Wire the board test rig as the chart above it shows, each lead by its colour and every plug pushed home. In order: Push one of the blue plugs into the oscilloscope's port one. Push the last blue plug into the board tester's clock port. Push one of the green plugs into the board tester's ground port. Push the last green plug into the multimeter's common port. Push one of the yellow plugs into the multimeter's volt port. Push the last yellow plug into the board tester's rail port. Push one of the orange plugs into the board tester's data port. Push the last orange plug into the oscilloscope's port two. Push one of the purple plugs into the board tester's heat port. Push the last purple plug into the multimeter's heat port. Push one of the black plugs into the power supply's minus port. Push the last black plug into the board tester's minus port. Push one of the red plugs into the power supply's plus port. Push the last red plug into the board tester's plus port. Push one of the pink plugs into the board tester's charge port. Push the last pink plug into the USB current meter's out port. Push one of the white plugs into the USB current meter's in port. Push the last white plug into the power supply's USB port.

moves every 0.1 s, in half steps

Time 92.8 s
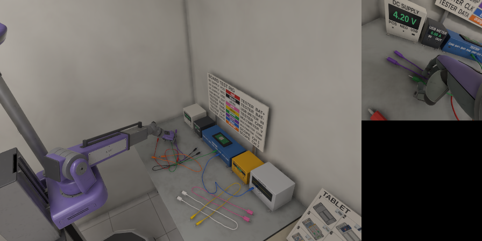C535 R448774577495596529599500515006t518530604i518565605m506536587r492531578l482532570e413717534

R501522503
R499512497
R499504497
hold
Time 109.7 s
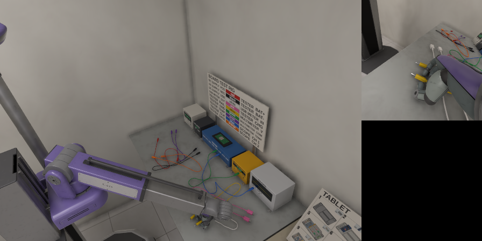C535 R491777410475596485447500585004t517531604i518565604m506536587r492532578l481533570e498721399

Ri500496500
Rt500502500i501496499
Ri501495499
Rt500502500i501495499
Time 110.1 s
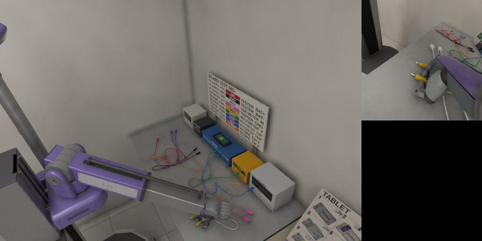C535 R491777410475596485447500585000t517535604i519560604m506536587r492532578l481533570e498721399

Rt500501498i500497498l501500500
R500498500t502510494i502491494m500499496r500499496l501499498
Rt503517488i504484488m500498496l502499496
Rt503519488i504483487m500498496r500499496
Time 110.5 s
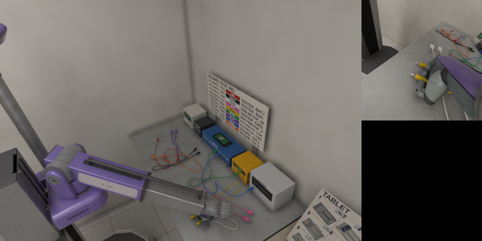C535 R491777410475596485447500585000t518536603i520557603m506535584r492531575l482532568e498720399

Rt502520487i503482487m500498496r500499496l502500496
Rt502521487i504483489m500498496r500499496l501499496
Rt502521485m500499496r500499496l501499496
R497486501m500499496r500499496l501499496
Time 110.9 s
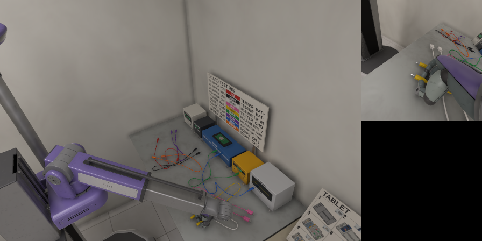C535 R491777410475596485447500585000t517537605i519556602m506533579r492530571l483531563e498720399

R497464501m500499496r500499496l501500496
R500436500500502500500m500499496r500499496
R502412501500504500500t503521483m500499496r500499496l500500498
R504398502501516498500m500499496r500500496l500500498
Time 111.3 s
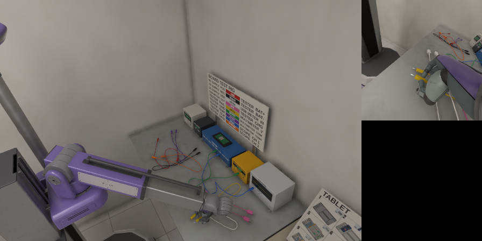C535 R491766410475596485449500586000t517537605i519556603m507532575r492529567l483531558e497711399

R508390506502538492500
R514390509501558483500m500500497r500500497
R516398512502568477500
R516404512503572475500
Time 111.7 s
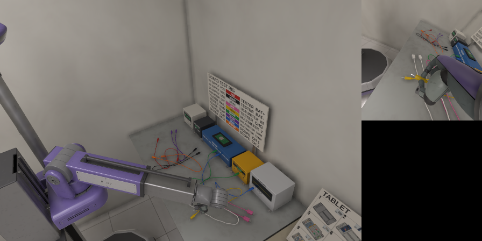C535 R494746412481598493479503598000t517537605i519556603m507532571r492528565l483531557e489691394

R516406512506574478500
R519404511509574486500
R521404512512574494500
R521408512514574502500
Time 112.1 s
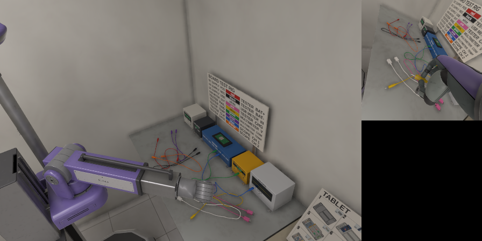C535 R498727415490599504527499596000t517537605i519556603m507532571r492528565l483531557e475676391

R519410511519572507500
R523404511520572505500
R528394511519572498500
R537380511516574490500
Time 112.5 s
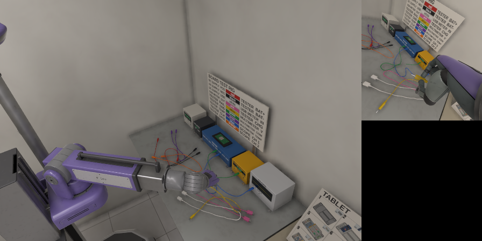C535 R503709417493598520569490572000t517537605i519556603m507532571r492528565l483531557e466663392

R545366513515574483500
R552358512517574479500t504521482i504484489m500501499
R557354512519574478500
R557354512521572479500
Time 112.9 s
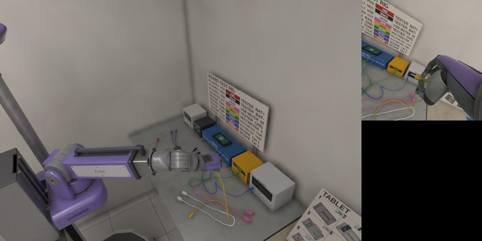C535 R513682420516595529592476530000t518537605i519556603m507532570r492528565l483531557e457646399

R556352513524572478500
R540348510526568477500
R516344508527564475500
R489342504525558475500
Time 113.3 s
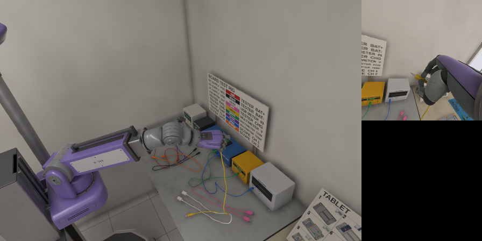C535 R522653421541586531591463482000t519538605i519556603m507533570r492528565l483531557e452630410

R470344503525550476500
R459344503525546476500
R455346501526544477500
R456350499526544477500
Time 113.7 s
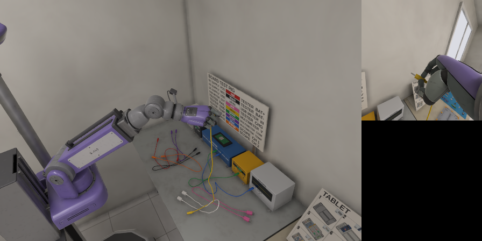C535 R516622422563573527574456448000t519538605i519556603m507533570r492528565l483531557e441613420

R461360499527540480500
R464374501525534481500
R471392501523528484500
R476416500517522488500t502521481
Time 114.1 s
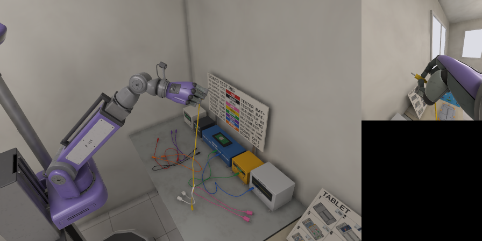C535 R509597422576560522554459426000t519538605i519556603m507533570r492528565l483531557e435597427

R483436499513518491500
R489458499508512493500
R496478500
hold
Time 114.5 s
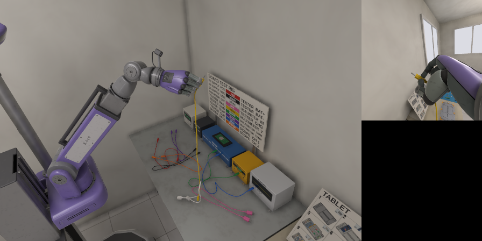C535 R506588421581555519545462419000t519538605i519556603m507533570r492528565l483531557e434591430

hold
hold
hold
hold
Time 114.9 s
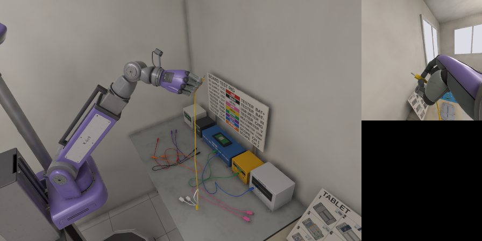C535 R507588421581555519545462419000t519538605i519556603m507533570r492528565l483531557e434591430

R500500500
Ri504484490
hold
hold
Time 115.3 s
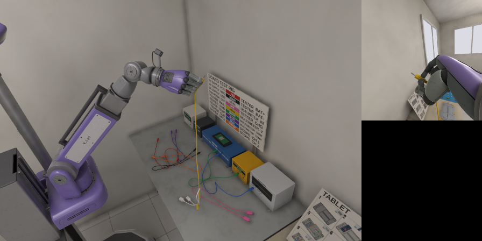C535 R507588422581555519545462419000t519538605i519557604m507533570r492528565l483531557e434591430

hold
hold
hold
hold
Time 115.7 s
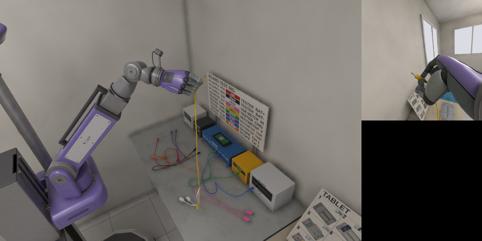C535 R507588422581555519545462419000t519538605i519557604m507533570r492528565l483531557e434591430

hold
hold
hold
hold
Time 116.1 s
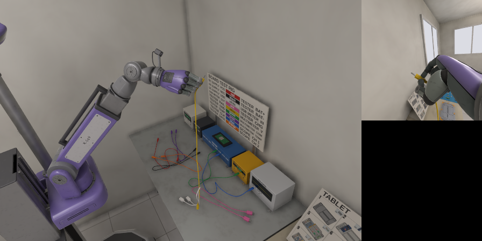C535 R507588422581555519545462419000t519538605i519557604m507533570r492528565l483531557e434591430

hold
Rt501521480
hold
hold
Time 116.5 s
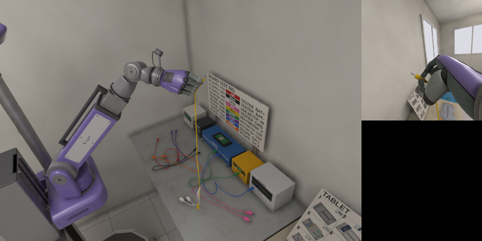C535 R507588422581555519545462419000t518538605i519557604m507533570r492528565l483531557e434591430

hold
hold
hold
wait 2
R501496498
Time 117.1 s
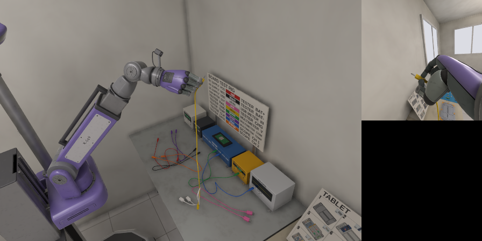C535 R507588422581555519545462419000t518538605i519557604m507533570r492528565l483531557e434591430

R509480495501500498500
R517460493501500494500
R525436490500500491500
R528424489499500488500
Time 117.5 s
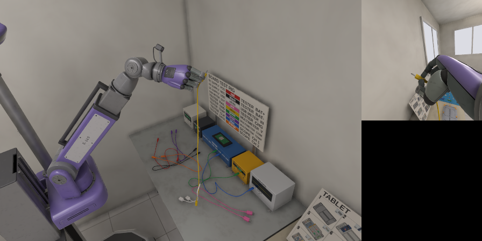C535 R509582421583553519544461419000t518538605i519557604m507533570r492528565l483531557e437586430

R530418488499502488500
R529424490499502488500
R524436492499500488500
R519452493500500491500
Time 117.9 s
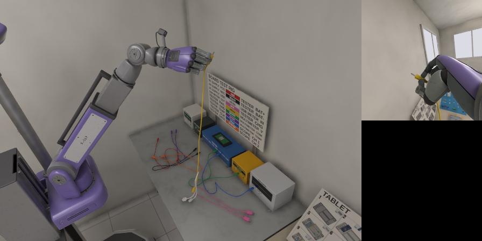C535 R515567419586547518541457419000t518538605i519557604m507533570r492528565l483531557e442576428

R509472495
R504488497
hold
hold
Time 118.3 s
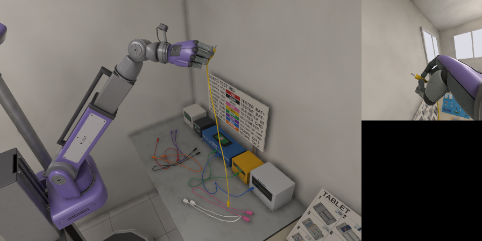C535 R517563418587545518540457419000t518538605i519557604m507533570r492528565l483531557e444574428

hold
hold
hold
hold
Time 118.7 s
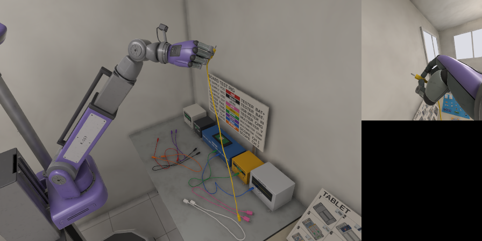C535 R517563418587545518540456419000t518538605i519557604m507533570r492528565l483531557e443574428

hold
hold
hold
hold
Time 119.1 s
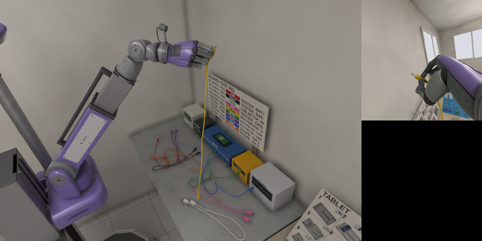C535 R517563418587545518540456419000t518538605i519557604m507533570r492528565l483531557e443574428

hold
hold
hold
hold
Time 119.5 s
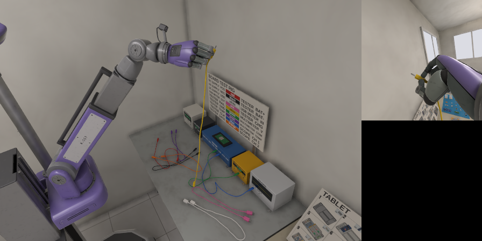C535 R517563418587545518540456419000t518538605i519557604m507533570r492528565l483531557e443574428

hold
hold
hold
hold
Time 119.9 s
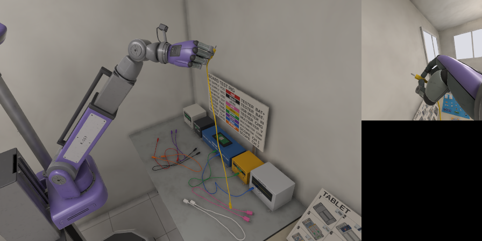C535 R517563418587545518540456419000t518538605i519557604m507533570r492528565l483531557e443574428

hold
hold
hold
Rt502521479
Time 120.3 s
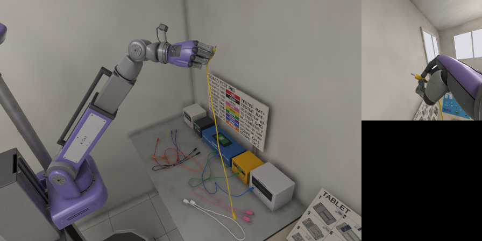C535 R517563418587545518540456419000t518538605i519557604m507533570r492528565l483531557e443574428

hold
hold
hold
hold
